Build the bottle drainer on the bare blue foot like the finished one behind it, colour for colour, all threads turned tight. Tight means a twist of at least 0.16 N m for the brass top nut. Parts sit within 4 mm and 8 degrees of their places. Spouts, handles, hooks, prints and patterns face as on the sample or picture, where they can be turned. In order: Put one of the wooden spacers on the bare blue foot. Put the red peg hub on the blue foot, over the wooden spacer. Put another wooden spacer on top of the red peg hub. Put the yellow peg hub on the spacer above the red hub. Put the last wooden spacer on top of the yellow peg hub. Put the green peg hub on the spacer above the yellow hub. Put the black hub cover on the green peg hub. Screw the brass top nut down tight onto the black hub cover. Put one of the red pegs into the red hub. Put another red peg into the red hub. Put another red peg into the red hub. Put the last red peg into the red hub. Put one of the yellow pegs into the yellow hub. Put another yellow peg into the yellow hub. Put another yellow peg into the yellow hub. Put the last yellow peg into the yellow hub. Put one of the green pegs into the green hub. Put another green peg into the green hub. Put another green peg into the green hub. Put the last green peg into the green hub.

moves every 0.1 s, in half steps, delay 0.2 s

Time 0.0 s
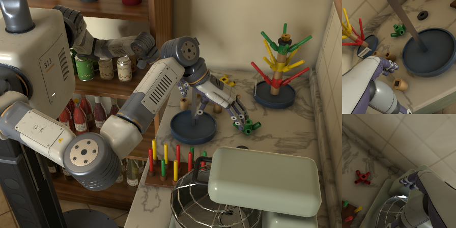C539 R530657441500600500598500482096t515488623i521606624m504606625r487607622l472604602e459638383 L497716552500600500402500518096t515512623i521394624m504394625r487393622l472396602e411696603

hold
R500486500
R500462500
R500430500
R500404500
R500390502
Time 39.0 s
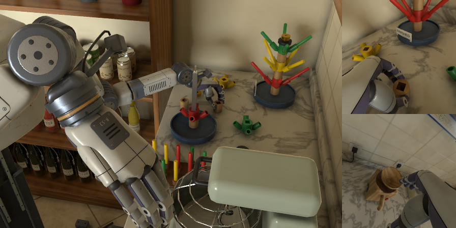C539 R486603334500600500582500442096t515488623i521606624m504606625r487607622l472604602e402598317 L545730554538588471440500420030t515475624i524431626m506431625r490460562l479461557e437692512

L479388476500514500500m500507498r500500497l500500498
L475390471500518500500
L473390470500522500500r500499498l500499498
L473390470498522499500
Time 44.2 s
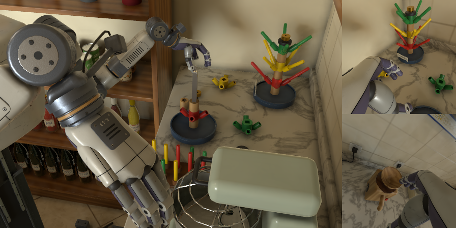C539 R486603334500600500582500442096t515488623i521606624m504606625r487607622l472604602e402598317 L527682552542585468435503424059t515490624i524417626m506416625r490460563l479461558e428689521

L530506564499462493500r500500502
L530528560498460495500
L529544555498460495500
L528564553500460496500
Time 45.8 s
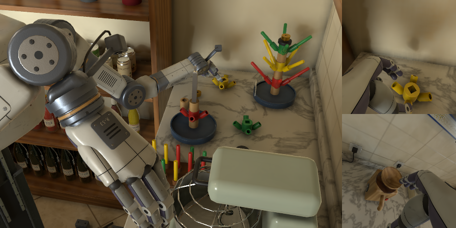C539 R486603334500600500582500442096t515488623i521606624m504606625r487607622l472604602e402598317 L548724594562577518528500404059t515490624i524416626m506416625r490460566l479461559e462683508

hold
hold
L507508503500496500500
L512516507500492500500
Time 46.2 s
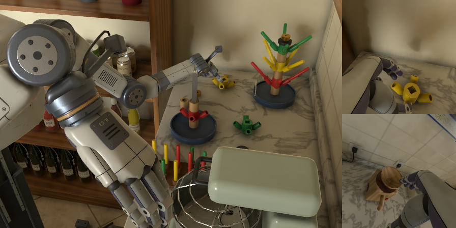C539 R486603334500600500582500442096t515488623i521606624m504606625r487607622l472604602e402598317 L548724594562577519529500404059t515490624i524416626m506416625r490460566l479461559e462683508

L519522508500492500500
L520522508
L521524506
L519522506
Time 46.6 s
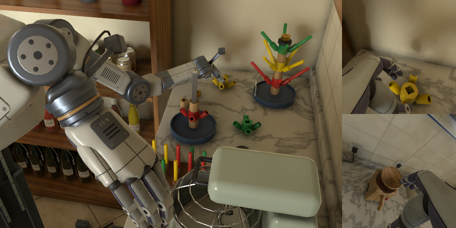C539 R486603334500600500582500442096t515488623i521606624m504606625r487607622l472604602e402598317 L552728596561577522533500406059t515490624i524416626m506416625r490460566l479461559e467679510

L517522505
L513516505
L507510503
hold
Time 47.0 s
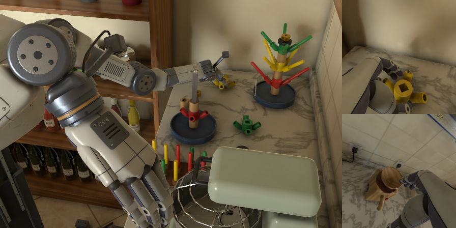C539 R486603334500600500582500442096t515488623i521606624m504606625r487607622l472604602e402598317 L555732597561577522533500406059t515490624i524416626m506416625r490460566l479461559e471672514

L500500500
hold
Lt500495500i500505500m500505500
hold
Lt500495500m500505500
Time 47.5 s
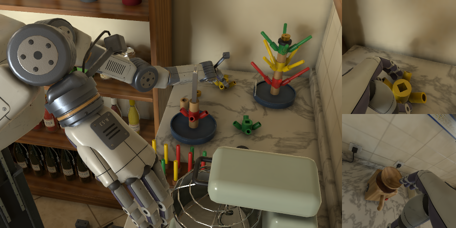C539 R486603334500600500582500442096t515488623i521606624m504606625r487607622l472604602e402598317 L556733597561577522533500406059t515490624i524417626m506416625r490460566l479461559e472671515

Lt500496500i500505500m500505500
Lt500496500i500505500m500505500
Lt500496500i500506500m500505500
Lt500496500i500506500m500505500
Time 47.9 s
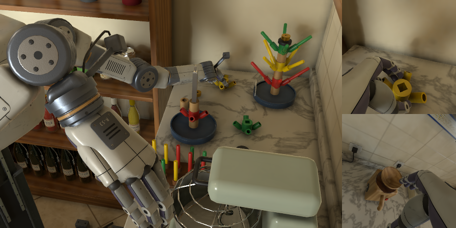C539 R486603334500600500582500442096t515488623i521606624m504606625r487607622l472604602e402598317 L556733597561577521533500406046t515484624i524423626m506423625r490460566l479461559e472671515

Lt500496500i500506500m500505500
Lt500496500i500506500m500505500
Lt499500500i500501500m500502500
Lt500493499i499504499m500503499
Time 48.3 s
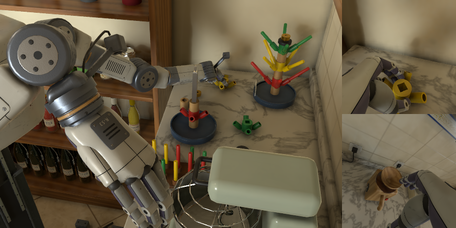C539 R486603334500600500582500442096t515488623i521606624m504606625r487607622l472604602e402598317 L556733597561577521533500406036t515481625i524430626m506430626r490460566l479461559e472671515

Lt501486497i499507498m500505498r500500497l500500498
L500498500t501481495i499509497m500507497l501500497
L500476500t501482496r500500497
L496452498t501481496i499510498m499509497r500500497l501499497
L486426492500504500500t502482496r500500497
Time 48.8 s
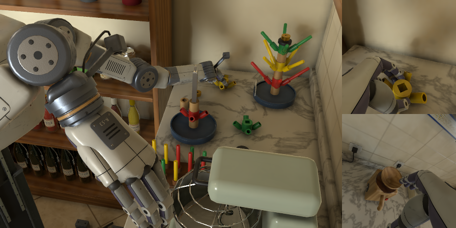C539 R486603334500600500582500442096t515488623i521606624m504606625r487607622l472604602e402598317 L556733597561577521533500406034t515479624i524431625m507430625r490460563l479461557e471672514

L472416484500510500500r500500497l500500498
L457408478500516500500r500500497l500500498
L448402474500520500500
L441398470500522500500r500499498l500499498
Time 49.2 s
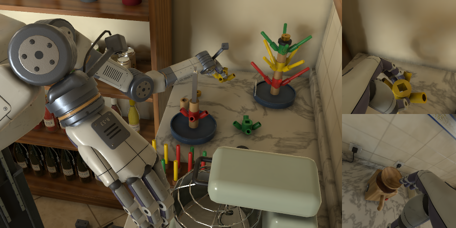C539 R486603334500600500582500442096t515488623i521606624m504606625r487607622l472604602e402598317 L552718595561577519529500404033t515479624i524431626m506431625r490460560l479461554e464682507

L439400469500522500500
L440400467501522498500e449524508
L442402468501522498500r499499499l500499499
L443400464500524500500
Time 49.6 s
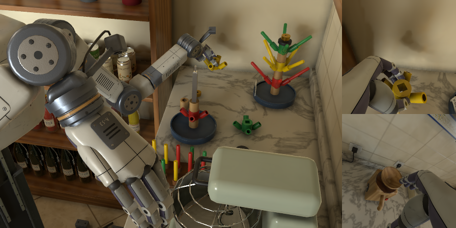C539 R486603334500600500582500442096t515488623i521606624m504606625r487607622l472604602e402598317 L540698588563577509515500401033t515479624i524431626m506431625r490459558l479460552e454689505

L448402457500524500500
L460406445500524500500r500499499l500499499
L470412430500524500500e490498513
L485422416500524500500e498498510
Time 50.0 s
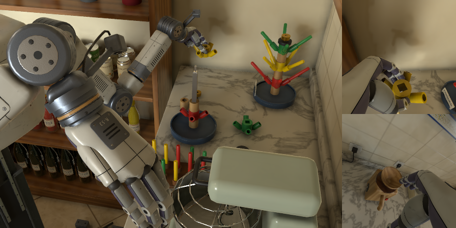C539 R486603334500600500582500442096t515488623i521606624m504606625r487607622l472604602e402598317 L529678579564577499498500400033t515479624i524431626m506431625r490459557l478459552e448691508

L495432405500524500500e507496503
L505438398500524500500e516494498
L511446399498522499500e519492495
L505458398498518499500e517496490
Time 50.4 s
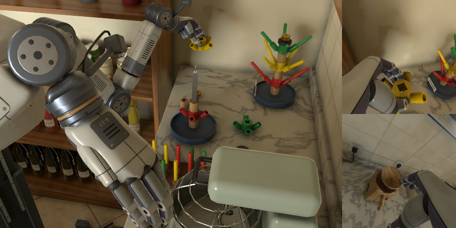C539 R486603334500600500582500442096t515488623i521606624m504606625r487607622l472604602e402598317 L525663561563577489482501402033t515479624i524431626m506431625r490458556l478458551e449690508

L496470399498516499500e509504482
L481486404e497512475
L470498410e483518467
L466506424500502500500
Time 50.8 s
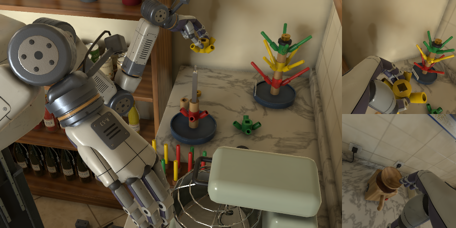C539 R486603334500600500582500442096t515488623i521606624m504606625r487607622l472604602e402598317 L525655540561577481469501405033t515479624i524431626m506431625r490458556l478458551e450691505

L471508439
L484506465
L493504486
hold
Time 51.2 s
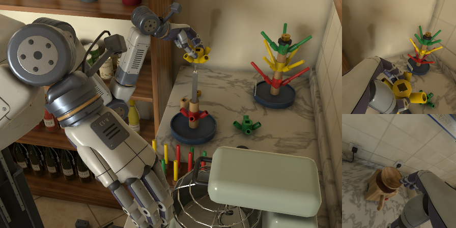C539 R486603334500600500582500442096t515488623i521606624m504606625r487607622l472604602e402598317 L519657525561577480468501405033t515479624i524431626m506431625r490458556l478458551e446695499

hold
hold
hold
L502512501499500502500
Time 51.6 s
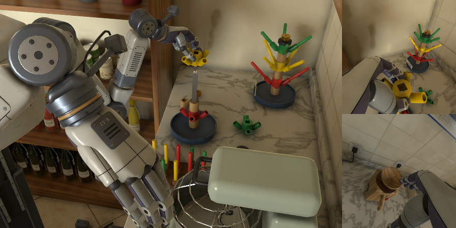C539 R486603334500600500582500442096t515488623i521606624m504606625r487607622l472604602e402598317 L518657524561577480468501405033t515479624i524431626m506431625r490458556l478458551e445695499

L501526503
L499534502
L499532502
L500534500
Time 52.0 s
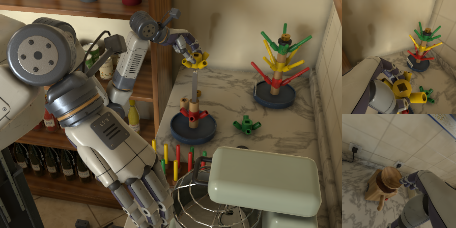C539 R486603334500600500582500442096t515488623i521606624m504606625r487607622l472604602e402598317 L519661525560577480468500405033t515479624i524431626m506431625r490458556l478458551e442696496

L500536500i498511497m501508498r500499500
L498542499e460512486
L498550499502500501500e453512483
L500568500e442514472
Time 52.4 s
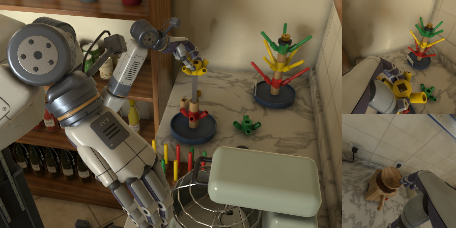C539 R486603334500600500582500442096t515488623i521606624m504606625r487607622l472604602e402598317 L518669525560577480468500405033t515479624i524431626m507431625r490457556l478458551e435699493

L500582500e433512462
L500588500e433510462
L500584500
L500568500
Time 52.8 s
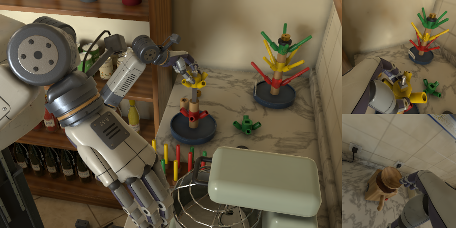C539 R486603334500600500582500442096t515488623i521606624m504606625r487607622l472604602e402598317 L518684525560578480468500405033t515479624i524431626m507431625r490457556l478458551e423701486

L500550500
L500534500e477498499
L500526500e478498511
hold
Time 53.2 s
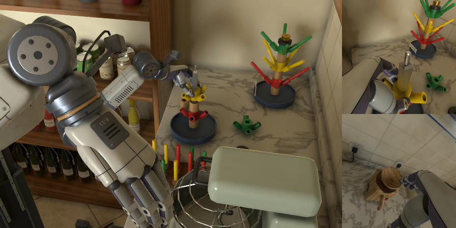C539 R486603334500600500582500442096t515488623i521606624m504606625r487607622l472604602e402598317 L519696525560577480468501405033t515479624i524431626m507431625r490457556l478458551e415702483

hold
hold
Lt501486497i499508498m499506498
L496496500t500495499i500503499m500502499
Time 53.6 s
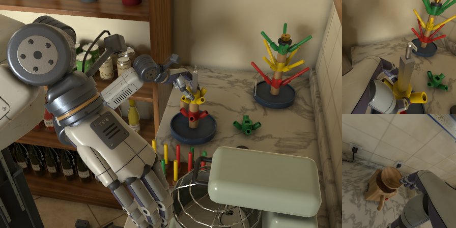C539 R486603334500600500582500442096t515488623i521606624m504606625r487607622l472604602e402598317 L518697525560577480468501405033t515479624i524431626m507431625r490457556l478458551e414702484

L485482505t500501500i500499500m500499500
L473466513t500503500i500497500m501497500
L460450535500496500500t500505500i499496500m500495500
L453450558499490497500t500509500i500488500m500489500r500502503l500502503
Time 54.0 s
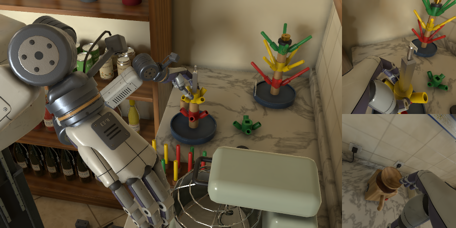C539 R486603334500600500582500442096t515488623i521606624m504606625r487607622l472604602e402598317 L516694526560578480468501405037t515481624i524429626m507430625r490457556l478458551e413701485

L455472583499484497500t500506500i500490500r500502506l500501503
L467508592499480497500t500503500i500494500r500500505l501502506
L478552580499478497500r500500503l501500504e477498493
L483586558500478496500r500500502l500500503e460498482
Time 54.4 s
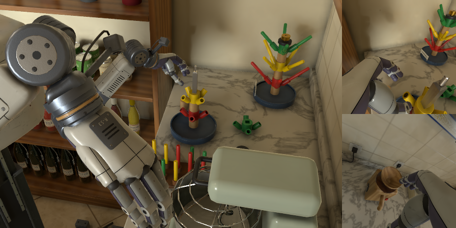C539 R486603334500600500582500442096t515488623i521606624m504606625r487607622l472604602e402598317 L508688541563576486477500403054t515488624i524419626m507419625r490459561l478460554e412701491

L485604542500478496500r500500502l500500502e444492494
L487608538500478496500r500500502e441488513
L487604538499480497500r500500502e451484525
L488598536499480497500l500500501e465486527
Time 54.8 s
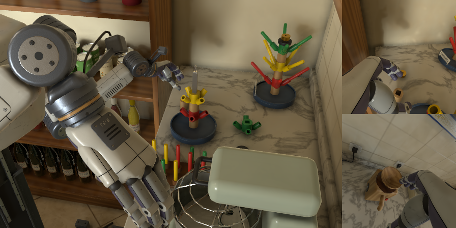C539 R486603334500600500582500442096t515488623i521606624m504606625r487607622l472604602e402598317 L505708552567574495493500400055t515488624i524419626m507419625r490459563l478460558e402699491

L490580530501484498500r500501501e478490523
L494558521501488498500r500501501e489494517
L498528510r500501501l501501501e496496509
hold
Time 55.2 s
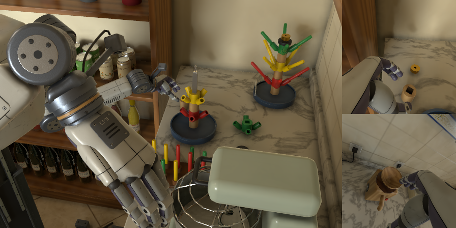C539 R486603334500600500582500442096t515488623i521606624m504606625r487607622l472604602e402598317 L503724559568573503504500400055t515488624i524419626m507419625r490459565l478460559e396697495

L500500500
hold
L502504501t500495500i500505500m499505500
L515516500
L530530501t500495500i500505500m500505500
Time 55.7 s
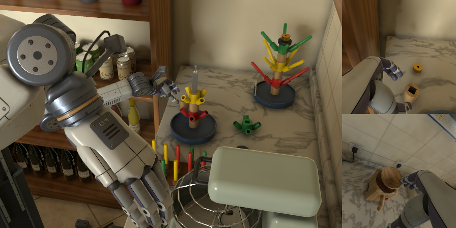C539 R486603334500600500582500442096t515488623i521606624m504606625r487607622l472604602e402598317 L503726559568573503505500400054t515488624i524419626m507419625r490460566l479461560e396697496

L534536501i500501500m500501500
L532534502t500493499i500504499m500503499r500500499l500500498
L522522500t500499500i500502500m500501500r499500500l500500499
L511510500t500494499i500504499m500504499r500500499l500500499
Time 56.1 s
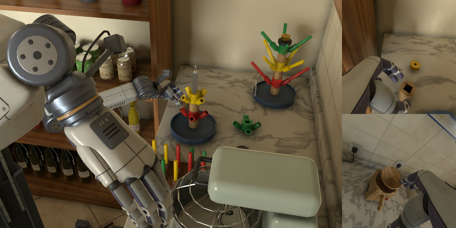C539 R486603334500600500582500442096t515488623i521606624m504606625r487607622l472604602e402598317 L508731559568573503505500400044t515483624i524424626m506424625r490460566l479461560e403698495

Lt500502500i500499500m500499500r500500501l500500501
L500502500
Lm500498501
hold
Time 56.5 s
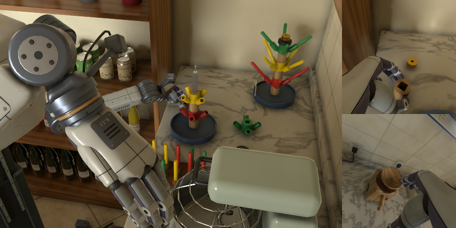C539 R486603334500600500582500442096t515488623i521606624m504606625r487607622l472604602e402598317 L510734559568573503505500400038t515479624i524427625m506426625r490460566l479461559e404699494

Lt500496500i500504500m500504500
Lm500505500
Li500504500m500505500
Lt500497500i500504500m500505500
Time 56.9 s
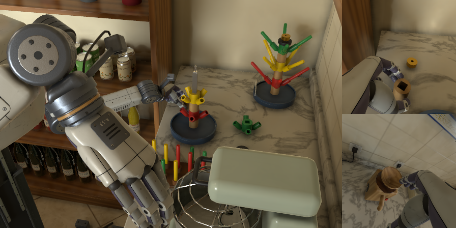C539 R486603334500600500582500442096t515488623i521606624m504606625r487607622l472604602e402598317 L510734559568573503505500400038t515480624i524427625m506427625r490460566l479461560e405699494

Li500504500m500505500
Lt500502500i500504500m500500499
Lt500497500i500501500m500501499
Lt500491498i500502499m500504498r500499498l500500498
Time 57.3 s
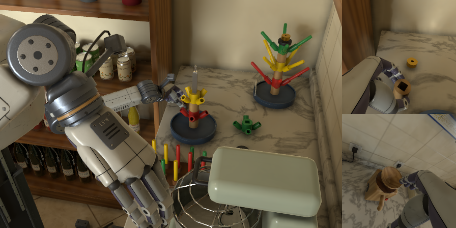C539 R486603334500600500582500442096t515488623i521606624m504606625r487607622l472604602e402598317 L510734559568573503505500400032t515478624i524431625m506431626r490460566l479461560e405699494

Lt501486498i499503499m500506499r500500497l501500497
Lt500490498m500505499r500500497
L500496500r500500497l501499497
L500478500i500505499m500506498r500500497
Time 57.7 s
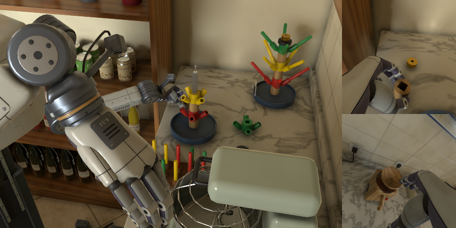C539 R486603334500600500582500442096t515488623i521606624m504606625r487607622l472604602e402598317 L510734559568573503505500400031t515477624i523431625m506431625r490460563l479461557e405699494

L500456500500502500500r500500497l500500498
L502428494500510500500t501490498r500500497l500500498e480488537
L503408488500518500500l500500498e470478559
L506400481500528500500t501489498r500499497l500499498e465468574
